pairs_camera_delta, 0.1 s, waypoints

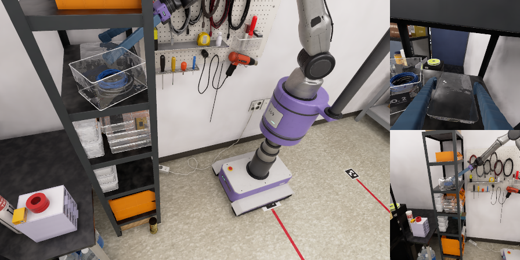R -383 -354 913, -85 52 9, -36 -70 61, 160. Camera 1119, 10 -69 -72

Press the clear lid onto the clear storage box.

position x=+1 y=-7 z=-7 rotation rx=+0.0 ry=-0.2 rz=+0.0 grip=-10
